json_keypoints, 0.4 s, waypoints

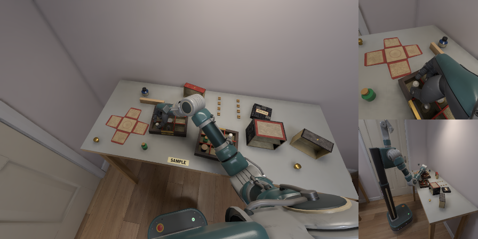R 516 4 46, -18 45 -87, 92 39 1, 10, tips 15 29 124, 15 66 126, 6 44 72, -10 41 63, -22 39 58. Base. Camera 123 -17 636, 55 -11 -83, -20 -98 0
{"arm": {"points": [537.2, -50.1, 151.3, 502.0, -1.7, 46.3, 529.9, 10.0, 46.6], "thumb": [15.2, 29.2, 124.2], "index": [14.8, 65.5, 126.0], "middle": [6.3, 43.6, 71.5], "ring": [-9.6, 41.0, 63.4], "little": [-21.7, 39.1, 57.8]}, "base": [0.0, 0.0, 0.000]}

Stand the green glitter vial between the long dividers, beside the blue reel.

{"arm": {"points": [500.0, -38.7, 195.1, 468.8, 14.2, 90.9, 497.6, 23.1, 91.2], "thumb": [15.4, 29.0, 124.3], "index": [14.8, 64.3, 125.8], "middle": [6.3, 43.6, 73.0], "ring": [-9.5, 40.5, 65.9], "little": [-20.7, 39.0, 58.8]}}
